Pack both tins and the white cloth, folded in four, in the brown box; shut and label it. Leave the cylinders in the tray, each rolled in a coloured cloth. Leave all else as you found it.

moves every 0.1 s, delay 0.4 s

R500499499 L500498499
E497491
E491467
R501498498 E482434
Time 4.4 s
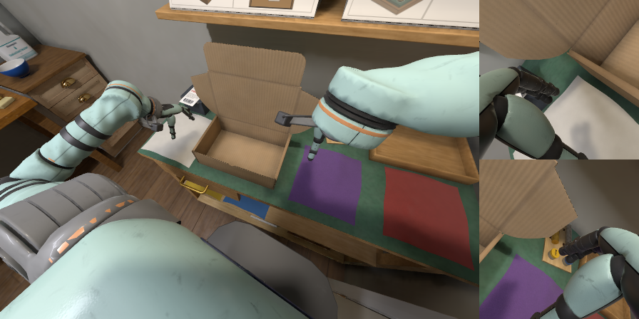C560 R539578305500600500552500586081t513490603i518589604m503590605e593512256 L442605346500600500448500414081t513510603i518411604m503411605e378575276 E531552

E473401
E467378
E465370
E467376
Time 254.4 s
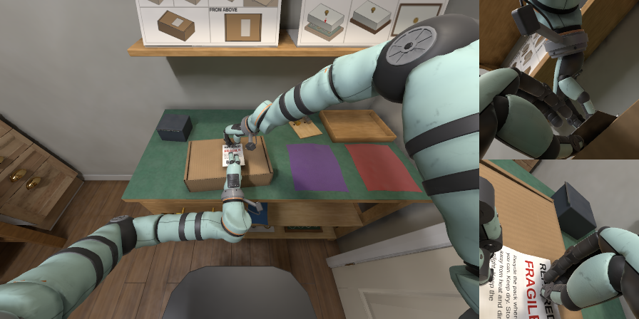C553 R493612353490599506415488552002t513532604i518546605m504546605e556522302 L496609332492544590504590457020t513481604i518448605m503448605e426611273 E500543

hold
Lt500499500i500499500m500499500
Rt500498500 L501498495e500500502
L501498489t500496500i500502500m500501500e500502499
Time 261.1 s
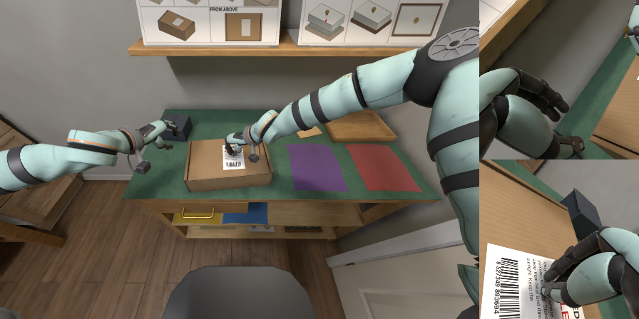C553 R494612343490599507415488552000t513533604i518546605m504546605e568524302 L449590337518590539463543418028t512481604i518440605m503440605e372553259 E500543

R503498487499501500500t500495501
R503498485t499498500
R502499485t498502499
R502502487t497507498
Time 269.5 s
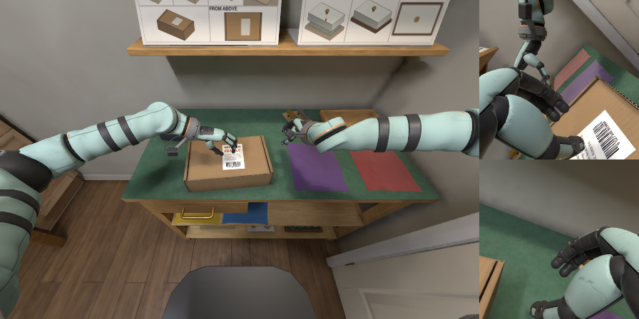C553 R540600353463589526525482595041t513513604i518566605m503566605e611538285 L490600335539592501408539496028t512481604i518440605m503440605e397564289 E500543

B538465501
B534469501
B526477501
B514487501
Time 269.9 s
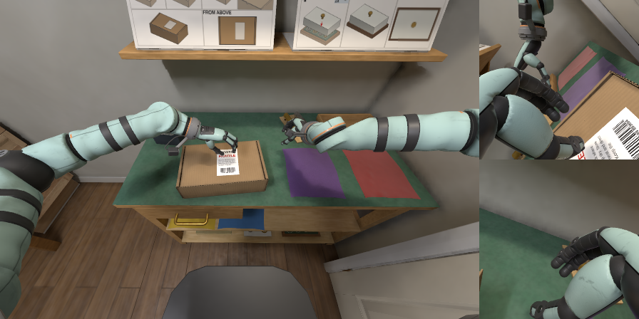C553 R541601354463589526525482595041t513513604i518566605m503566605e614538288 L491601336540592501408540496028t512481604i518440605m503440605e400565292 E500543

hold
hold
hold
hold
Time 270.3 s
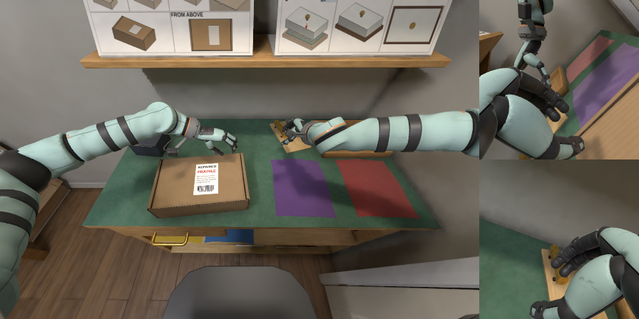C553 R539601352462589526525483595041t513513604i518566605m503566605e609537283 L489601333539592501408539496028t512481604i518440605m503440605e394564286 E500543

hold
hold
hold
hold
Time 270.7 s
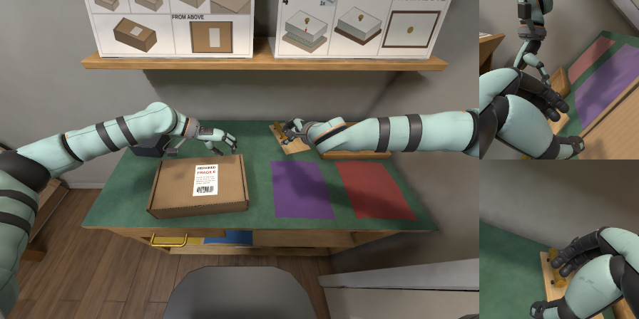C553 R540600353463589526525482595041t513513604i518566605m503566605e612538285 L490600335539592502408539497028t512481604i518440605m503440605e397564289 E500543

L499498498
hold
R501500502500502501500
R503501505500505502500
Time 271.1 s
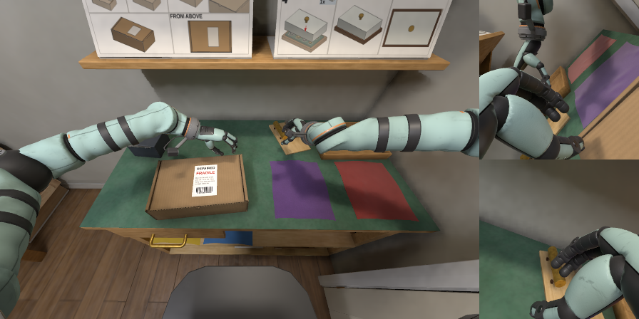C553 R540601352463589526525482595041t513513604i518566605m503566605e611538284 L490600334539592502408539496028t512481604i518440605m503440605e396564288 E500543

R505502508501509503500
R506503512501512504500
R506504514501514504500
R507504515501515504500
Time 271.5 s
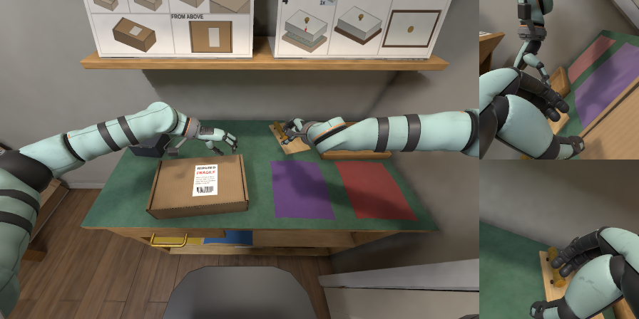C553 R540601353462589527527483595041t513513604i518566605m503566605e610539285 L490600335539592502408539496028t512481604i518440605m503440605e396564288 E500543

R507504515501515504500
R507504515501515505500
R507504515502515505500
R507504515502515504500
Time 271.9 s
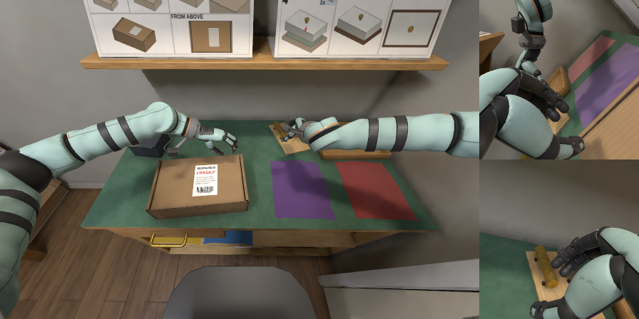C553 R543603360463586535545484588041t513513604i518566605m503566605e608543288 L490600335539592502408539496028t512481604i518440605m503440605e396564289 E500543

R507505515501515504500i500499500m500499500e489520508
R506505515501514504500e489525507
R505508516501514504500e487526507
R504509517502515505500e483527508
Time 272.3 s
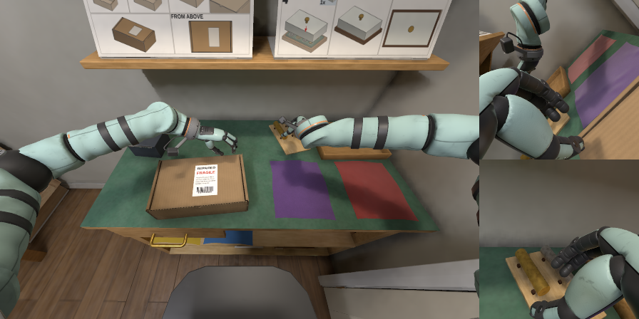C553 R547605367466583544565487575041t513513604i518566605m503566605e603547291 L490600335539592502408539496028t512481604i518440605m503440605e396564288 E500543

R503510518502515505500e480527508
R502510519501515504500e477526508
R501511519501514504500e475526508
R501512518502513504500e473525507
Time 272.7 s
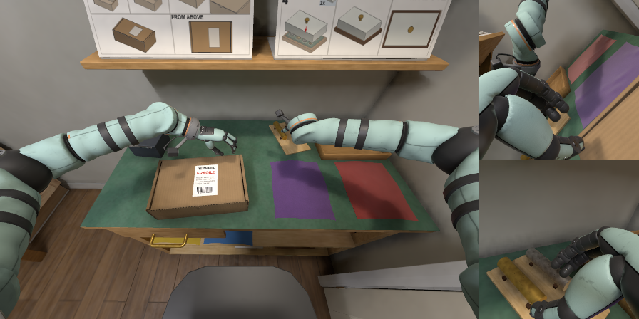C553 R549609375471581552581491558040t513513604i518565605m503565605e598558294 L490601335539592502408539496028t512481604i518440605m503440605e396564288 E500543

R501513517502512504500e472523505
R500514515501509503500e472520504
R499514512501505501500e475516503
R498510509e481511502
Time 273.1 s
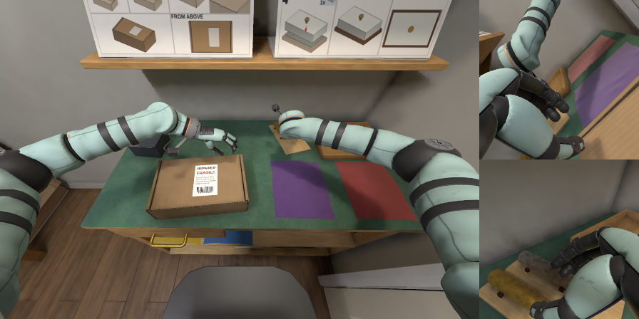C553 R550614384478578558592497539040t513513604i518565605m503565605e588569297 L490600334539592502408539496028t512481604i518440605m503440605e396564288 E500543

R499506504e487507501
Re494503501
R500498499501500500500
hold
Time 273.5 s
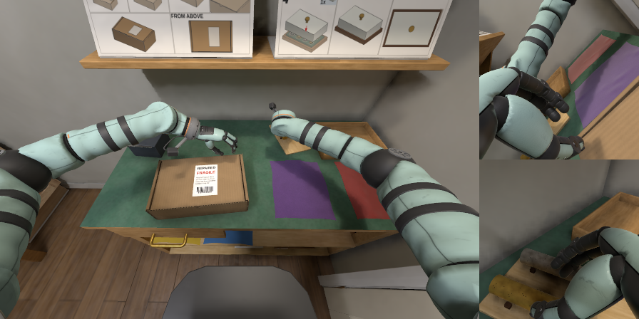C553 R551621391482577561596500528040t513513604i518565605m503565605e579576298 L490600334539592502408539496028t512481604i518440605m503440605e396564288 E500543

hold
hold
R500501500
R500505501e491507500
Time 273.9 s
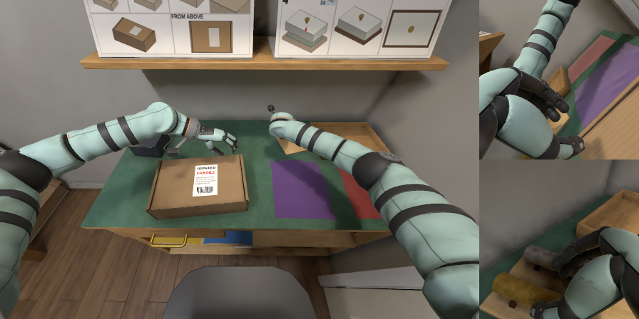C553 R550623392482577562596500528040t513513604i518565605m503565605e578577298 L490600334539592502408539496028t512481604i518440605m503440605e396564288 E500543

R500508501e489509499
R500509502500501500500t500501500e488508500
R500509502i500499500e487505501
R500509502i499500500
R500506502t500505500i500497500m500498500
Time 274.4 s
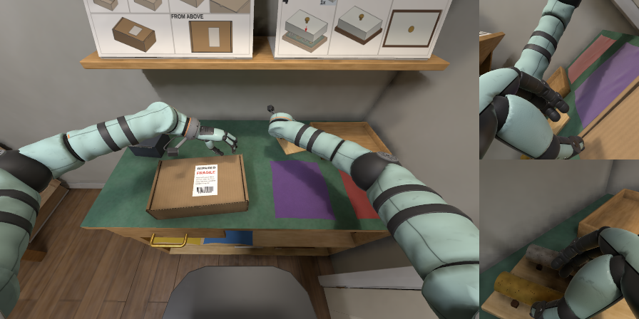C553 R550625393482577562596500528040t513513604i518565605m503565605e576579298 L490600335539592502408539496028t512481604i518440605m503440605e396564288 E500543

R500504500t500501500i500499500m500499500
R500501499t500504500i500497500m500499500
Rt500499500i500501500
hold
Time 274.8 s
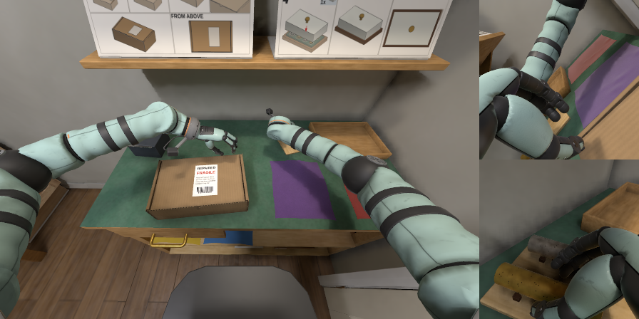C553 R550629394483577562596500527039t513513604i518565605m503565605e572580298 L490600335539592502408539496028t512481604i518440605m503440605e396564288 E500543

hold
Rt500505500i500495500m500495500
Rt500505500i500495500
Ri500495500
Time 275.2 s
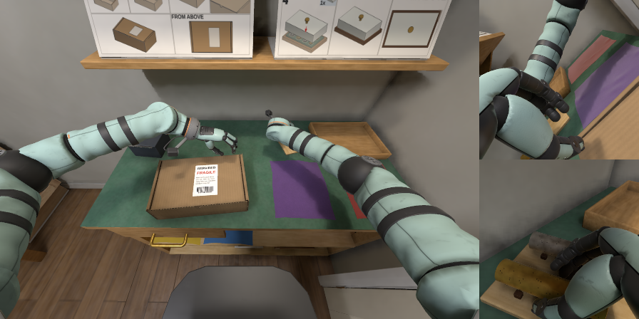C553 R550630395483577562596500527036t513515604i518564605m504564605e571581298 L490600335539592502408539496028t512481604i518440605m503440605e396564289 E500543

Rt500499500i500495500m499495500
Rt500499500i500495500m499495500
Ri500495500
Ri500495500m500495500
Ri500495500m500495500
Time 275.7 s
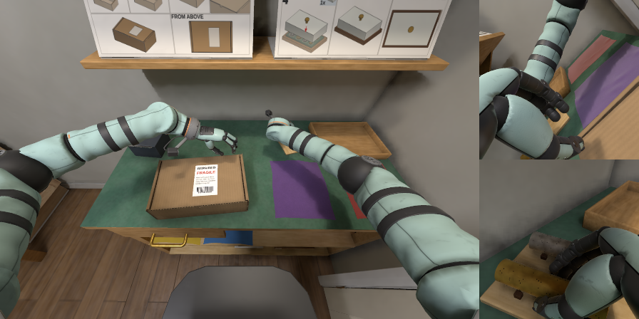C553 R550630395483577562596500527029t513518605i518559605m504561605e571581298 L490600335539592502408539496028t512481604i518440605m503440605e396564289 E500543

Ri500495500m500495500
Ri500500499m500495500
Rm500495500
Rm500495500
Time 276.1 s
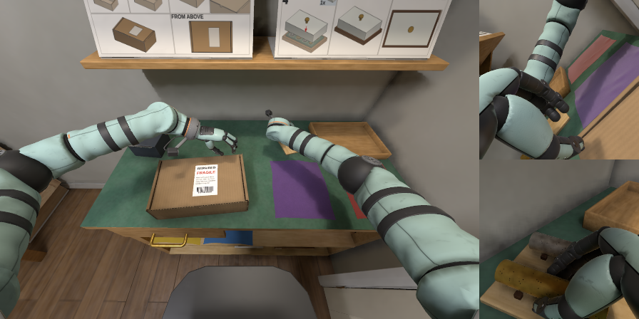C553 R550630395483577562596500527026t513517605i518554606m504557605e571581298 L490600335539592502408539496028t512481604i518440605m503440605e396564289 E500543

Rm499495500
Rt501509499i500497500m499498499
Rt502521495i499489497m500495497
Rt503531489i499482493m500491495
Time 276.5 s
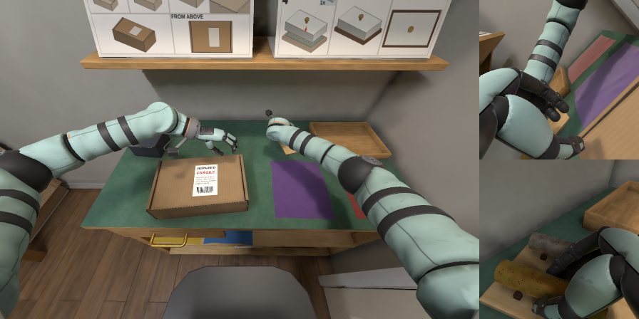C553 R550630395483577562596500527024t513517605i518554605m504552605e571581298 L490600335539592502408539496028t512481604i518440605m503440605e396564288 E500543

Rt503532488i499481492m500489495
Rt503531488i499479491m500488495
hold
hold
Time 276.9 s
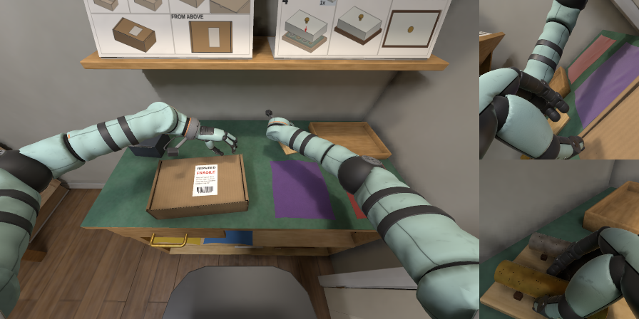C553 R550630395483577562596500527020t513519604i517553605m504552605e571581298 L490600335539592502408539496028t512481604i518440605m503440605e396564289 E500543

Rt503532487i492483492
R499499499
R499496498t504532487i492482491
R500494498
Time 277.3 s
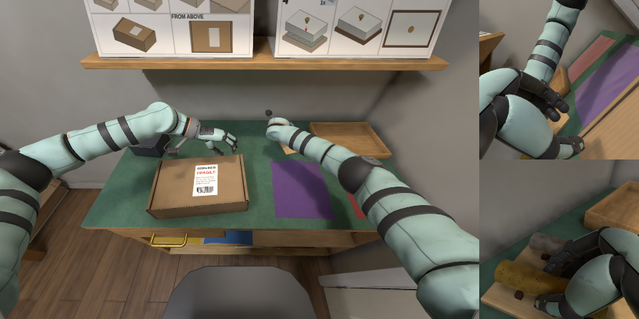C553 R550630395483577562596500527017t513520605i526550604m503551605e571581298 L490600335539592502408539496028t512481604i518440605m503440605e396564289 E500543

R502491497
R502488495t503525491i502484494m502491495e505502498
R501488494t502523493i502486495m502492496e504504497
R502488494e504503498
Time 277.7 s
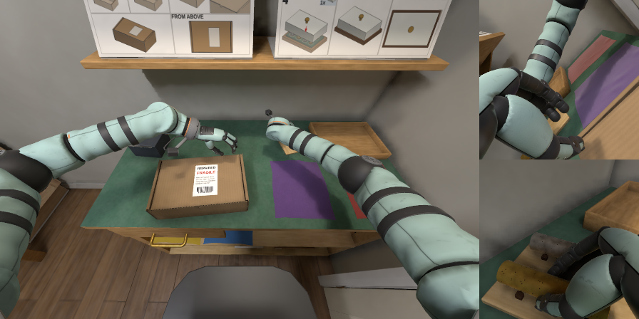C553 R550629395483577562596500527019t512520604i515552605m502551605e572580298 L490600335539592502408539496028t512481604i518440605m503440605e397564288 E500543

R502489495t501523493m501492497e503503498
R501491495t501526491i500484494m501491496e501504498
R500493496t502529489i500482493m500490496e499504498
R501495497t503532487i499480491m500489494e498503499
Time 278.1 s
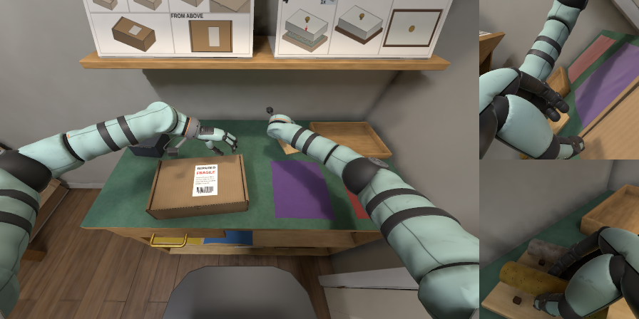C553 R550625393482577562596500527019t513520605i517552605m503551605e575581297 L490600334539592502408539496028t512481604i518440605m503440605e396564288 E500543

hold
Rm501488494
hold
hold
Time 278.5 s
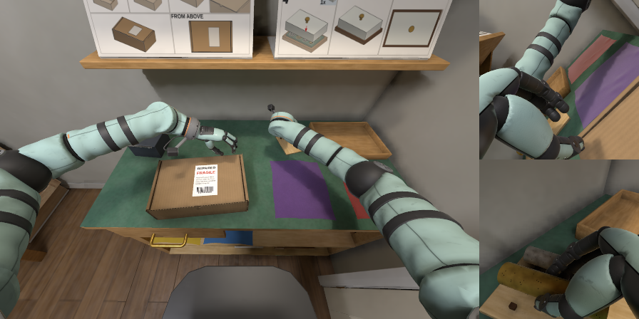C553 R551623392483577562596500527019t512520604i519552605m503551605e576583296 L490600334539592502408539496028t512481604i518440605m503440605e396564288 E500543

R500496491500498500500e506506495
R502494483500495500500e515514488
R504493476500493500500e520520482
R504492470500491500500t506531487e521524477 L501498498
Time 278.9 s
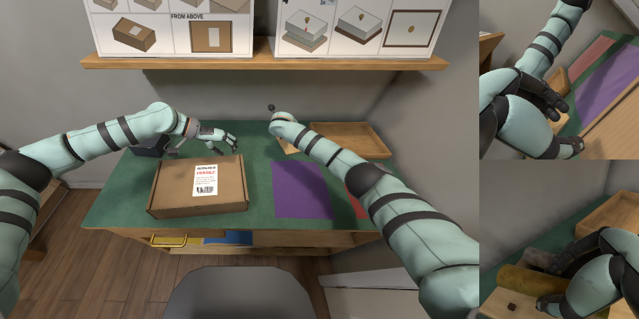C553 R551622392483577562596500527018t511520604i520551605m503552605e576583296 L490600334539592502408539496028t512481604i518440605m503440605e396564288 E500543

R505492469500490500500e522522476
R505493470500490500500
R504495472500489500500
R503496474500487500500
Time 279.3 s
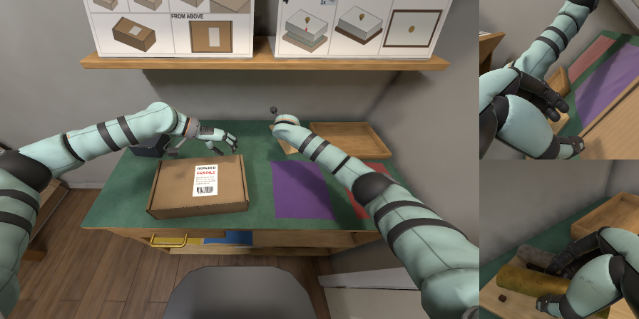C553 R551620384477577560594500535018t511520604i520551605m504552605e585592288 L490600334539592502408539496028t512481604i518440605m503440605e396564288 E500543

R503498475500485500500
R503499476500485500500t507531488i497480491e529492482
R503500476500485501500e528489482
R502500476499484501500e527488482
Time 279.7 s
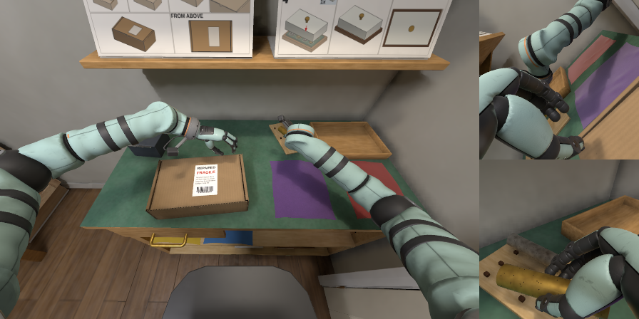C553 R553618371468577556587500550018t511520604i520551605m504552605e597596278 L490600334539592502408539496028t512481604i518440605m503440605e396564288 E500543

R502500476499484500500e525487482
R502500476500484500500e524486482
R502499476500484500500
R502499475499484500500t502532487m501490495
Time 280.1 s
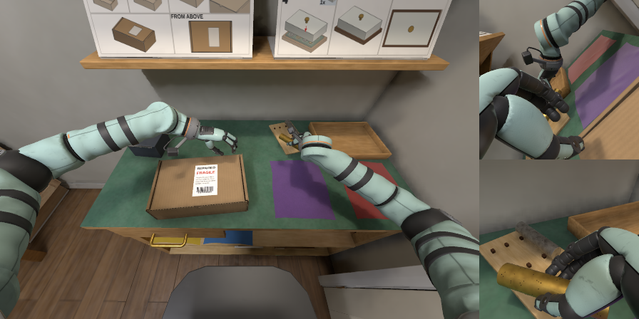C553 R554618361456576547573500568019t514520604i518552605m503551605e609592270 L490600335539592502408539496028t512481604i518440605m503440605e396564288 E500543

R502500475499484501500
R503501475500484501500
R500498497500501502500 B500500500
R500499498 L505497496
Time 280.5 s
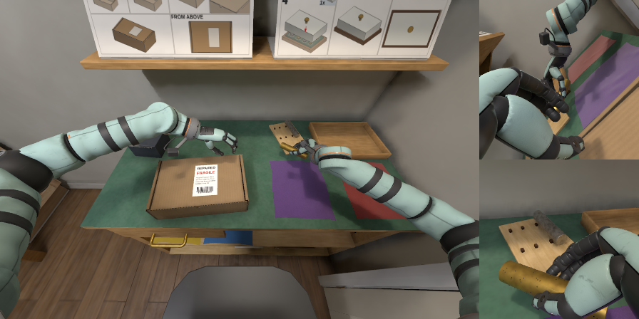C553 R554618350447577536555499584018t515520605i518552605m503550605e619586262 L490600335539592502408539496028t512481604i518440605m503440605e396564289 E500543

R501500500500501501500 B500500500
hold
hold
R499499500
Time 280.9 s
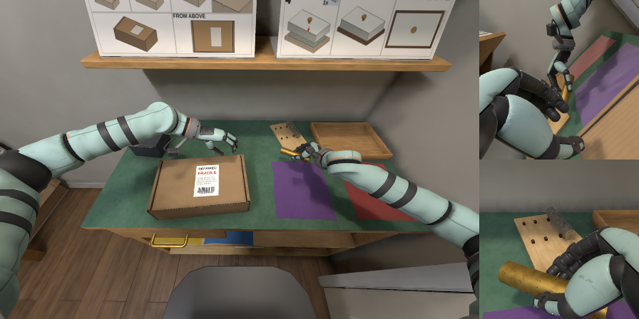C553 R555618347445577532550500587019t514520604i518552605m504550605e622585259 L491601334539592501408540496028t512481604i518440605m503440605e398564288 E500543

R496498502
R494498503t501532487m500490496
R493498502
hold
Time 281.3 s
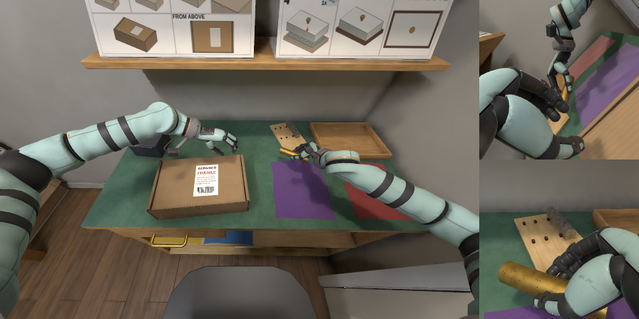C553 R553619348444577532550500586019t514520604i518552605m504550605e620586261 L491600334539592502408539496028t512481604i518440605m503440605e397564288 E500543

hold
hold
hold
hold
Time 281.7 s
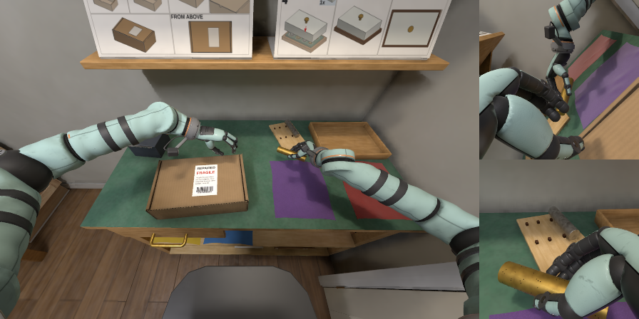C553 R550619349444576532550500586019t513520604i518552605m504551606e617587263 L490600335539592502408539496028t512481604i518440605m503440605e396564288 E500543

R502498499 L502499499 B500502500
R504498499 L504499499 B500504500
R505498499 L504498499 B500505500
R506498499 L506498499 B500507500
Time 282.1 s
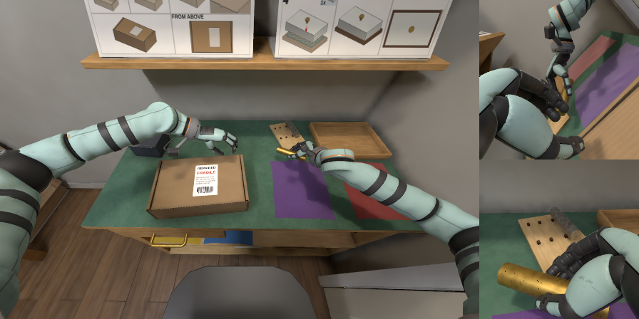C553 R550619349444576532550500586019t512520604i518552605m504551606e617587263 L490600335539592502408539496028t512481604i518440605m503440605e396564289 E500543

R508498499 L509499498 B500510500
R510498499m500488494 L511499498 B500511500
R511498499 L511498499 B500512500
R513498499 L512498499 B500514499
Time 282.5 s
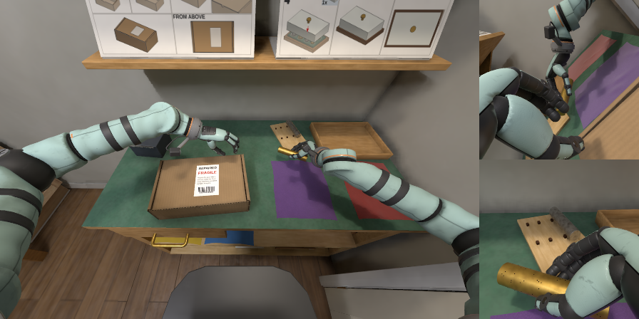C553 R552619349444576532550500586019t512520604i518552605m504551606e618586262 L492600335539592502408539496028t512481604i518440605m503440605e397564290 E500543

R515498499 L514498499 B500515499
R514498499 L514498499 B500515500
R515498499 L515498498 B500515500
R515498499 L515499498 B500516500
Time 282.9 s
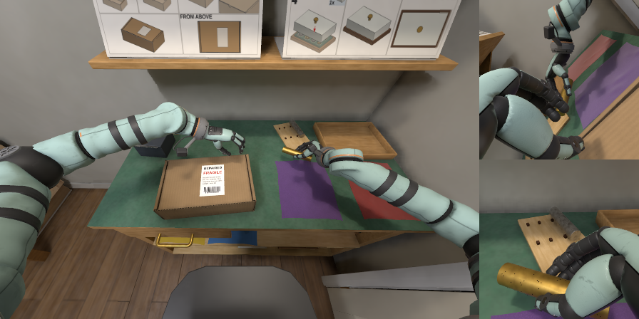C553 R557619349444576532550500586019t512520604i518552605m504551606e621583259 L497600335539592501408539496028t512481604i518440605m503440605e400565292 E500543

R515498499 L515499499 B500516500
R513498499 L513498499 B500515500
R513497499 L513498498 B500514500
R512498499 L512498498e510497505 B501512500
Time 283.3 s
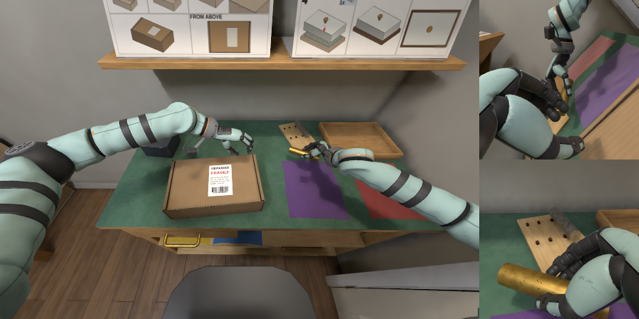C553 R564619349444576532550500586019t512520604i518552605m504551606e624580256 L504600334539592501408539497028t512481604i518440605m503440605e405565295 E500543

R511498499 L511498499 B501511499
R510499499 L510499500 B500510499
R508498498 L507499499 B500508500
R505497498 L505498498 B500506500
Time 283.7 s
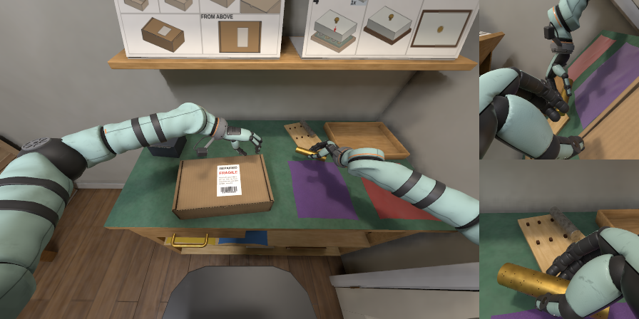C553 R571619349444576532550500586019t512520604i518552605m504551606e626577254 L511601334539592501408539496028t512481604i518440605m503440605e410564298 E500543

R503498499t505531488 L504498498 B500504500
R502499499 B500502500
hold
R500498499 L500498499
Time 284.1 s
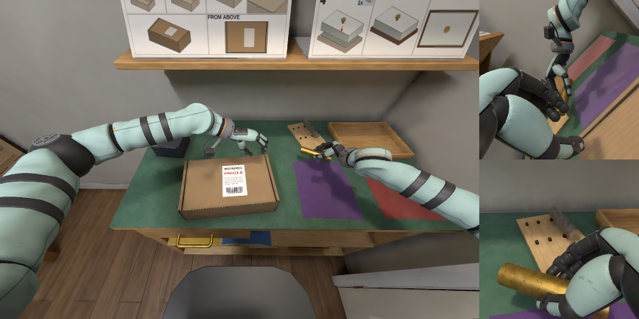C553 R575619349444576532550500586019t512520604i518552605m504551606e628575252 L515601335539592502408539496028t512481604i518440605m503440605e413564299 E500543

hold
hold
R499498498
R500498493500496500500
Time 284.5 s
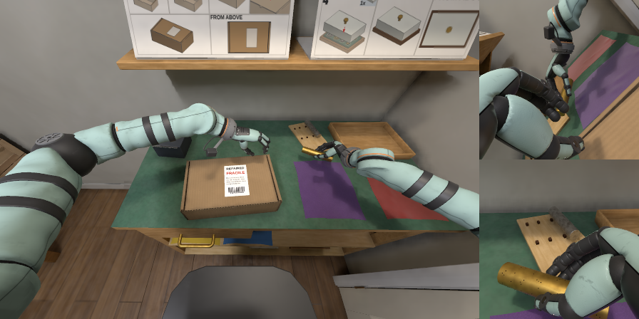C553 R575619349444576532550500586019t513520604i518552605m504551606e628575252 L515601335539592502408539496028t512481604i518440605m503440605e414564299 E500543

R502499487500492500500
R504501480500489500500
R504501475500486500500
R504501474500485500500
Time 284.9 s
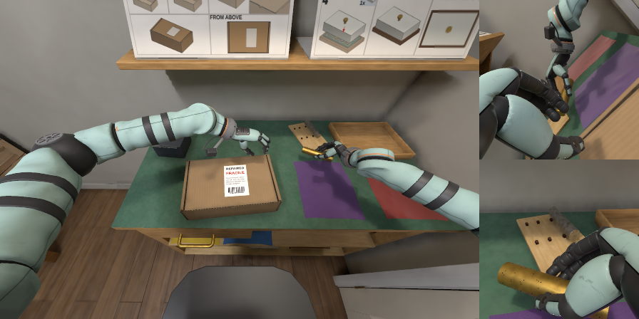C553 R576619348443576531548500588019t513520604i518552605m504551606e629574252 L515601335539592502408539496028t512481604i518440605m503440605e414564299 E500543

R504502474500486500500
R503504474500487500500
R502506475500488500500
R501505478499490500500
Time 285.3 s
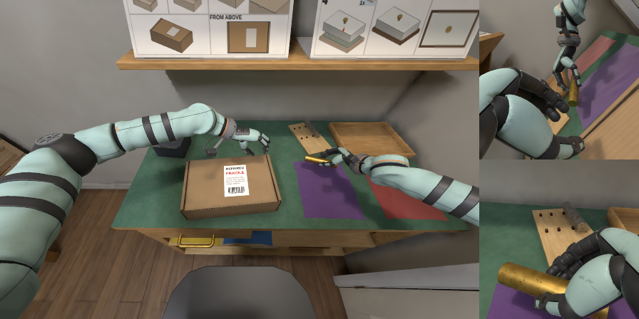C553 R577620338439576519530500595019t513520604i518552605m504551605e632563246 L515601335539592502408539496028t512481604i518440605m503440605e414564299 E500543

R501505483500493500500e496469515 Le500501500
R502505485500494500500e493471518 Le501501500
R501506483500494499500e494480514 Le501501500
R500509482500494499500
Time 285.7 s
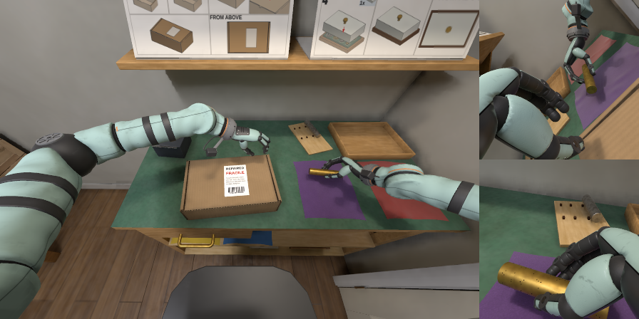C553 R579623328436576508513500599019t513520604i518552605m504551605e633551246 L515601335539592502408539496028t512481604i518440605m503440605e414564299 E500543

R500511485499496500500
R499510491499498500500
R498505496t503531488
R498501498
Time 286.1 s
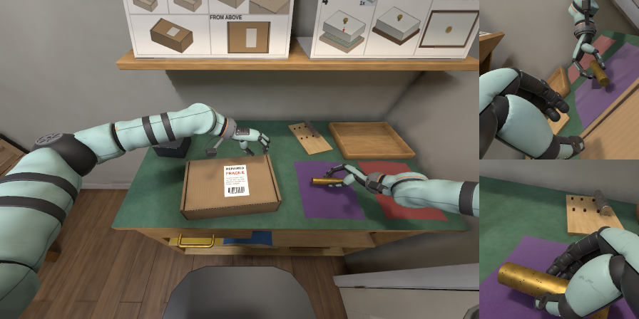C553 R580627321436577503504499600019t513520604i518552605m504551605e632542251 L515601335539592502408539496028t512481604i518440605m503440605e414564299 E500543

hold
hold
hold
hold
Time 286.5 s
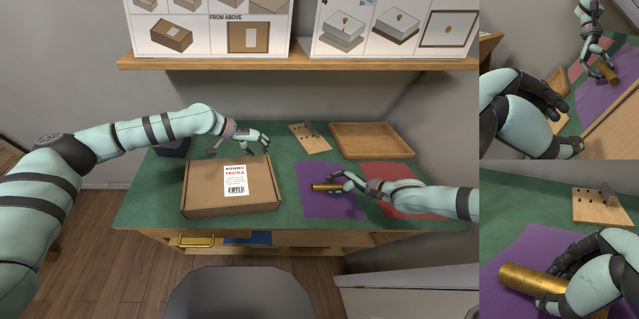C553 R580630319436577502502500600019t513520604i518552605m504551605e631544251 L515601335539592502408539496028t512481604i518440605m503440605e414564299 E500543

R498498499
hold
R498498499
R498498499
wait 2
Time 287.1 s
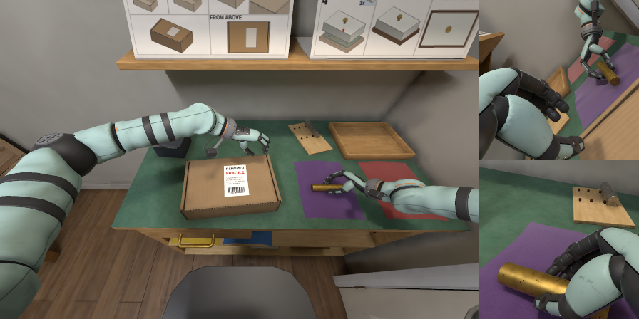C553 R580630319436577502502500600019t513520604i518552605m504551605e631544251 L515601335539592502408539496028t512481604i518440605m503440605e414564299 E500543

R499499499
R499500499
R499501499
R499501499
hold
R498500498
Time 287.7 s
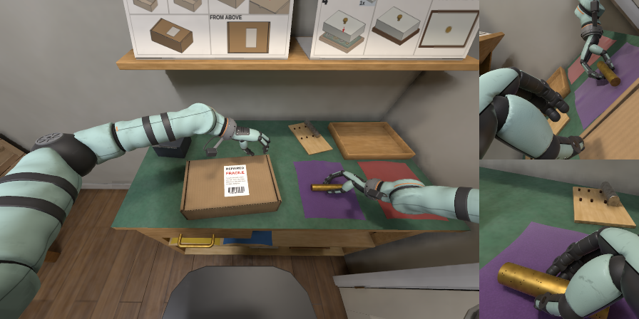C553 R580630319436577501502500600019t513520604i518552605m504551605e631544252 L515601335539592502408539496028t512481604i518440605m503440605e414564299 E500543

hold
hold
R499498499
hold
